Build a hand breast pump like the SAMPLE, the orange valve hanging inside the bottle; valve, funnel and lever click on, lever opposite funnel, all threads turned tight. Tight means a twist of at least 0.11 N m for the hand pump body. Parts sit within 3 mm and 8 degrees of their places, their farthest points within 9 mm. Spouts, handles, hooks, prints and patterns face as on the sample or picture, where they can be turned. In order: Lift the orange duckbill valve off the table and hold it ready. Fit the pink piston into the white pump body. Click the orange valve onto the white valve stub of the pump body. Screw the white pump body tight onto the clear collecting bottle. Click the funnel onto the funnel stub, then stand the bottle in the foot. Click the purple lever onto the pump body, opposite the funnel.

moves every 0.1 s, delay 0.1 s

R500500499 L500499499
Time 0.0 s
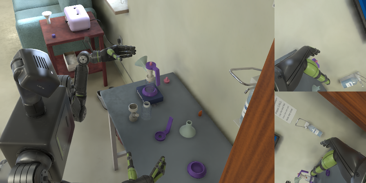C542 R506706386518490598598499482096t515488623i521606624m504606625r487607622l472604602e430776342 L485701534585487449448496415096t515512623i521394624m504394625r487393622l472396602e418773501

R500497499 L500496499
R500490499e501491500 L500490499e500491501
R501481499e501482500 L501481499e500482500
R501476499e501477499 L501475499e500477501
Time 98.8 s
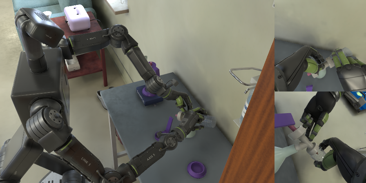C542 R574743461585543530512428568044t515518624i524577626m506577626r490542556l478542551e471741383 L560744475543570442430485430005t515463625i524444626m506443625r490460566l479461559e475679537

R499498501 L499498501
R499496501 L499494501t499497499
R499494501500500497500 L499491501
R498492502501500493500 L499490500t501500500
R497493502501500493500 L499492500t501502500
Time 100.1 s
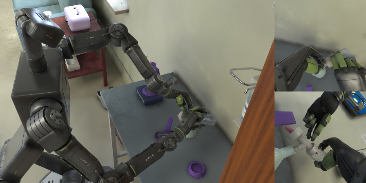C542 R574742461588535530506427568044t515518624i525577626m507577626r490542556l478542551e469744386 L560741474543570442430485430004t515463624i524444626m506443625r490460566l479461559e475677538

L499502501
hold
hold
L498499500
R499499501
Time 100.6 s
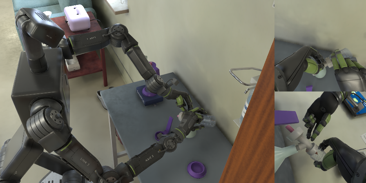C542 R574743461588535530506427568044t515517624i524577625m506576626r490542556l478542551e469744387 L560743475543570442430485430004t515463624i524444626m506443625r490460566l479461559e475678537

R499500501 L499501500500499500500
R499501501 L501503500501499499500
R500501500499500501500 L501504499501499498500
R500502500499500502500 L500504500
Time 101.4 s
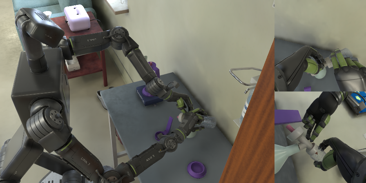C542 R574745461587539530508428569044t516517624i524577625m506576625r490542556l478542551e470743386 L561746474544570443432485428004t515463624i524444626m506444624r490460566l479461559e476680536

L499502500500500501500
Lm500498502
hold
hold
L499503498500500500500m501497503
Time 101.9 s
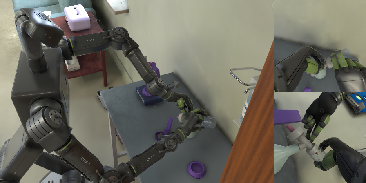C542 R574745461587539530509428569044t516517624i523576625m506576625r490542556l478542551e470743386 L561746474544570443432485428003t515463624i524444626m506445624r490460566l479461559e476681535

L499504496501499499500
L499505495m501496503
L499507495501500500500m500494504
L499509495m500493504
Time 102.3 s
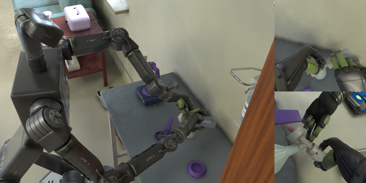C542 R574745461587539530509428569044t515517624i523576625m506576625r490542556l478542551e470743386 L561746474545570445433486427002t515463624i524444626m506447624r490460566l479461559e476681534

L499511495
L498514495m500491505
L498516495m501489506
L499513497t498499500m500496502
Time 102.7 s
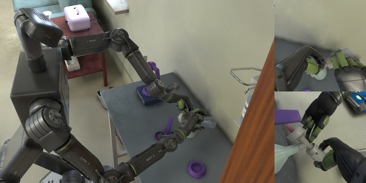C542 R574745461587539530509428569044t515517624i523576625m506576625r490542556l478542551e470743386 L562748474545570445433487427006t517463624i524444626m506441627r490460566l479461559e476682534

L500514498m500499500
L500515498t495500501m500502499
L500517498m500504499
L501519498t495499500i499503499m500507497
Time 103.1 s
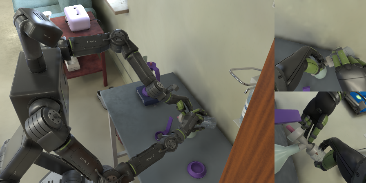C542 R574745461587539530509428569044t515517624i523576625m506576625r490542556l478542551e470743386 L561749474546570445432487428008t519463624i524443626m507437628r490460566l479461559e476683534

L501521497t496494498i499505499m499510496r500500499l500500499
R502501500 L502501500500500500500r500500497l501500498
Lm499508496l501500497
L502501498r500500497
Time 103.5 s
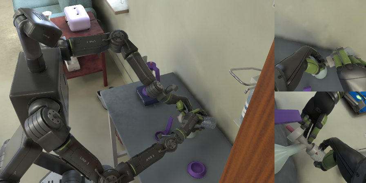C542 R574745461587539530509428569044t515516624i523576625m506575625r490542556l478542551e470743386 L561749474546569444432487428007t521464624i524444626m507440627r490460565l478461559e476684535

Lm500507497r500499498l500499498
Rt502536489i499481496m500483494
R498500500
Lt497494498m499505498r500499499
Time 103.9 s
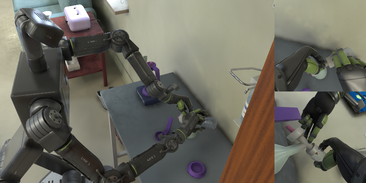C542 R575745461587539530509428569044t515517624i524576625m506575625r490542556l478542551e471742386 L562749474546569444432487428004t519464624i523447625m507442626r490459562l479460556e476684535

R498494500 L496496502t499497499m500502499r500500499
R498486501 L493487505t500501500i500499500m500499500r500501500
R500480501503501503500 L491472510t500504500i500497500m500497500r500501501
R500479502508501508500 L489459513500500501500t500509500i500489500m500491500r500500502l500500501
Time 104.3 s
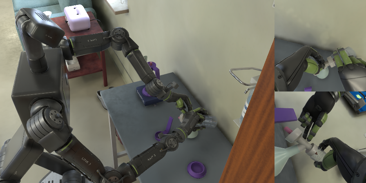C542 R575742461587540530510428569044t514517624i524576625m507576625r490542556l478542551e471742385 L560745475546569444432487428003t518463624i523447625m507443626r490460561l479460555e476682536

R501484503512501513500 L491451511501501501500t498506500r500500502l500501502
R504490503515502516500 L496447507501502501500t497504500m500496499r500500502l500501503e490464508
R506495504517502517500 L500446504501502502500i500497501r500500502
R507498503517501517500 L502445503501502502500r500500502
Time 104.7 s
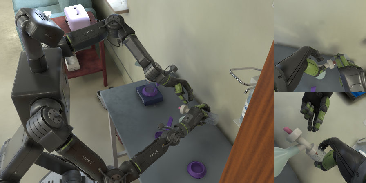C542 R576738462578550537527420553044t514517624i524576625m507576625r490542556l478542551e474738383 L558724479544570444431487429019t516470624i523437625m507435625r490460564l478461558e471668543

R506500501517501517500 L502446501501502502500r500500502l500500501
R505500499517502517500t505536489i498482496 L501445501
R504501496517502517500 L499446500501501502500
R503502492517502517500 L499447501501502502500
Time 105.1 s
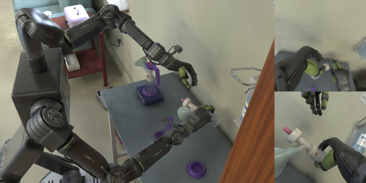C542 R579738463565558549549418531044t514517624i525576625m507576625r490542556l478542551e477736385 L559701480541572444430486430020t516471624i523436626m507435625r490460566l478461559e467656543

R502504488516502517500 L496455500501503502500
R500504486516501517500 L492467500501502502500
R498504482516501517500 L488489500501502502500
R497504478517502517500 L484510500501502502500
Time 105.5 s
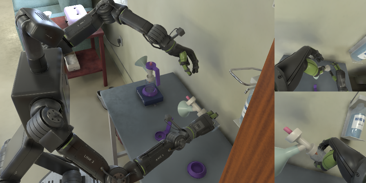C542 R580740459553559561567427513044t514517624i525576625m507576625r490542556l478542551e477734382 L557685480537574444428485432020t516471624i523436626m507435625r490460566l478461559e464649542

R495505475516502517500 L481530501501502503500e498505510
R493505471516501517500t506536489 L480542502501502502500e499509511
R491504468516501517500 L481549501501502502500
R489505466517501517500 L482550501
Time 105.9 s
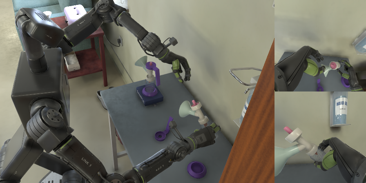C542 R577743447538553576585448493044t515517624i525576625m507576625r490542556l478542551e476730371 L549699480532577445427484434020t516471624i523436626m507435625r490460566l478461559e463650546

R489505465517501517500 L483550501500501501500
R488505464516501517500 L483550501500502502500
R487506464516502517500 L484550501501502502500
R486507464516502517500 L485550500e508522500
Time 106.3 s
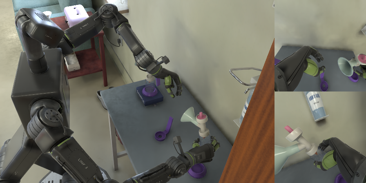C542 R572746432528541587595475481044t516517624i525576625m507576625r490542556l478542551e474718357 L542721480529578444426482436020t516471624i523436626m507435625r490460566l478461559e465658550

R485509465513501514500 L487549499501501501500
R486511466508500509500 L488545499501502502500
R488514476504500505500 L491537499
R493513487 L495525498500501501500
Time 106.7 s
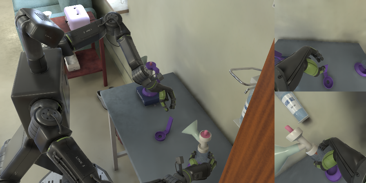C542 R567750416524530593597495477044t516517624i524576625m507576625r490542556l478542551e471706349 L537742479526579445425481437020t516471624i523436626m507435625r490460566l478461559e468669550

R496508496 L498513499
L499503500
R498499501
hold
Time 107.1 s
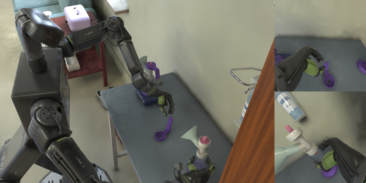C542 R566753414523529593597497477044t516517624i524576625m507576625r490542556l478542551e471706348 L536748479525580445424481437020t516471624i523436626m507435625r490460566l478461559e470674549

hold
L499499501
hold
R499498502
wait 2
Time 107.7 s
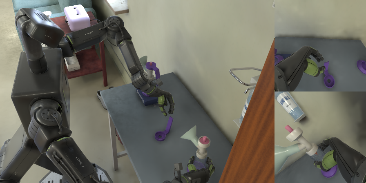C542 R566753414523530593597496477044t516517624i524576625m507576625r490542556l478542551e471706348 L536747479525580445424481437020t516471624i523436626m507435625r490460566l478461559e470674549

hold
R498499502 L499499500
R498501502501502500500 L500501499
R498503503502503500500 L501502498501500500500
R498504503502503500500 L501502498
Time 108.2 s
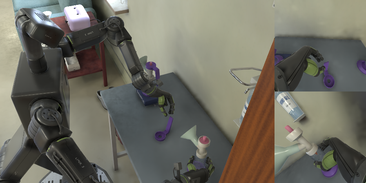C542 R565754415525529593597497475044t516517624i524576625m507576625r490542556l478542551e470707348 L537748478525580445425481437020t516471624i523436626m507435625r490460566l478461559e470674549

R498504503501503500500t503537489m499483495 L501502498500499501500
R497504502501503501500 L501503498500499501500
R497503502501503501500 L501503498
R498503502501502500500 L501503497
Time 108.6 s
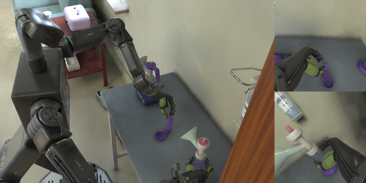C542 R565756415528527592596498471044t515517624i524576625m506576625r490542556l478542551e468712348 L538750477525580446425480437020t516471624i523436626m507435625r490460566l478461559e471675547

R498502502 L501503497
R499501501 L501503498
R499501500 L500504498
R498501501 L500504498
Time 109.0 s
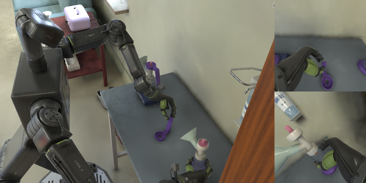C542 R565758416530526592595498470044t515517624i524576625m506576625r490542556l478542551e468714349 L539752476525580446425480437020t516471624i523436626m507435625r490460566l478461559e472676545

R498501501 L500503498
R499502501 L500503498
R499503501 L500504497
R499502501 L500504497
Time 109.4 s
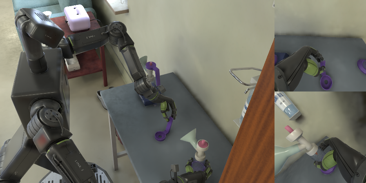C542 R565759416530526592595498470044t515517624i524576625m506576625r490542556l478542551e468714349 L539754474525580446425480437020t516471624i523436626m507435625r490460566l478461559e473678544

R499503501 L500502499
R499503501
R498502501
hold
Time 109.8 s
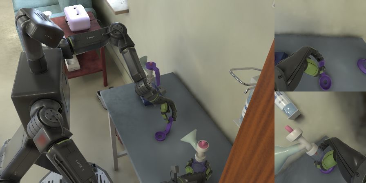C542 R565761416530526592595498470044t516517624i524576625m506576625r490542556l478542551e468715350 L540755474525580446425480437020t516471624i523436626m507435625r490460566l478461559e473679542

hold
Rt502533490i498483496m499484495 L498500501t499499500i500503499m500502500
R498500500t501515498i499492499m500493499 Lt500498500m500501500
R498500499t500499500i500501500m500501500 Lt500491498i500506499m500504499r500500498l501500499
Rt500497500i500502500m500502500 Lt500496500i500504500m500504500r499500500l501500500
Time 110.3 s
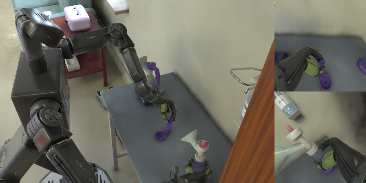C542 R565761416530526592595498470045t516517624i524576625m506576625r490542556l478542551e468715350 L539755474525580446425480437018t515470624i523438625m507436625r490460566l478461559e473679543

Rt500496500i500504500m500504500 Lr500500501
Rt499489500i500511500m500512500r500498502l500499501 Lt500500502i500503501m500503501l500500501
Rt499491500i499510500m500510500r500498506l500499503 Lt500498501i500504501m500504501
R499497501t499495500i499504500m500505500 Lt500496500i500505500m500505500
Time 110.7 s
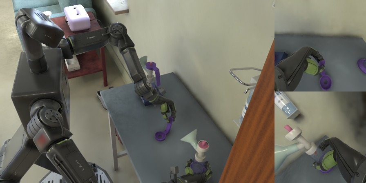C542 R565762415530526592595498470056t516511625i525582626m506582626r490542556l478541551e468715350 L539755474525580446425480437009t515466624i523442625m507440625r490460566l479461559e473679543

Rt499500500l501499506 Lt500494500i500506500m500506500
Rt499502500r500500502l501500503 Lt500499499i500502499m500506499
Rm500499500r500500502l500500503 Lt501492497i499505498m499503498r500500499
Rr500500502l500500502 Lt502483494i498509496m499506496r500500497l500500498
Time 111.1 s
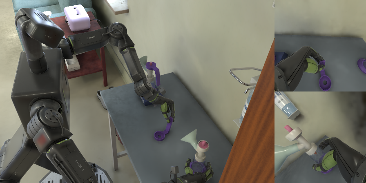C542 R565761415530526592595498470066t515506625i524587626m506587626r490540562l478540556e468715350 L539755474525580446425480437004t515464625i524446627m507444626r490460566l479461560e473679543

R499497501r500500502 Lt503473489i498509495m499508495l501500497
Rr500500502 Lr500500497
R498498501r500500502 Lt503475490r500500497l501499497
R498499501l501499501 Lt503477491i497511495m499510495r500500497
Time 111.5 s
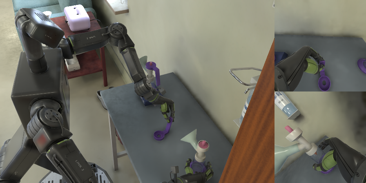C542 R565761415530526592595498470064t515507625i524586626m506586626r490540565l478540559e468715350 L539755474525580446425480437002t515463624i524447626m506445625r490460563l479461557e473679543

R497498496t500499500i500501500m500501500 L499494501t503478491r500500497l500500498
R495495489 L499485501r500500497l500500498e499489500
R491491480500500498500 L499472500498499501500e497481502
R488488472502500495500 L499459500495498503500r499499497l500499498e494475505
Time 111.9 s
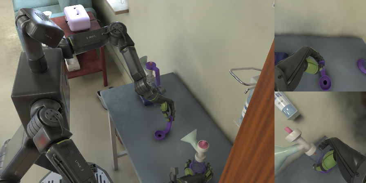C542 R564761414530526592595499470065t515507625i524587626m506587626r490540566l479539560e467713349 L539754474525580446425480437002t515462624i524447626m506445625r491460560l479460555e473677543

R483482474504501490500 L501451499491498505500
R478471484507502483500 L503447497487497507500
R476463496509502478500 L506450494483496509500r500499499l500499499
R475459506510502478500 L509455489479495510500
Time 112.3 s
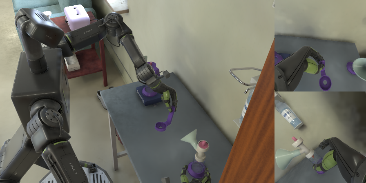C542 R558752403534516593594486468066t515506625i524587626m506587625r490540566l479539560e460711342 L540733472521575437429467437002t515463624i524447626m506445625r490459557l478459552e469667547

R474458514509502479500 L512464485477494511500
R474459518509502479500e495502498 L513476481476494512500r500498499
R474460521509501479500 L512487478476494512500
R475461525509501478500 L511496478476494512500
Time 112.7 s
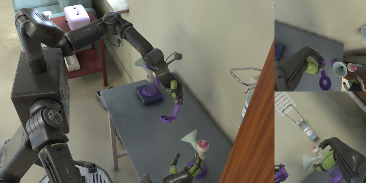C542 R548736406538495592586465463066t515506625i524587626m506587625r490540566l479539560e455712339 L544717467517557419440441446002t515462624i524447626m506445625r490458557l478459551e469668547

R477466527510502477500 L509501479476494512500
R481471528510502477500 L507504480476494512500
R488477525508501480500 L505506484478494511500
R494485521506501486500 L503506488481495509500
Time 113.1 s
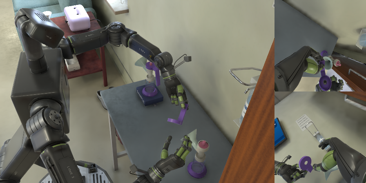C542 R538719418534467588567442453066t515506625i524587626m506587625r490540566l479539560e457719344 L550715455517524404460413471002t515463624i524447626m506445625r490457556l478459551e473680544

R498491514504500491500 L501504491487496506500i496513495
R499495506 L499501496494498503500
hold
hold
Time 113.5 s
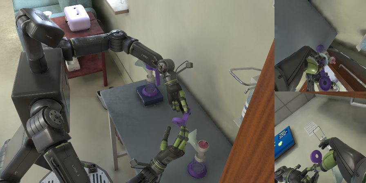C542 R536714424529458586557436449066t515506625i524587626m506587625r490540566l479539560e461724350 L552717451521507403470406487002t515463624i523446626m506445625r490457556l478459551e473688543

hold
L499499502
hold
R499500501
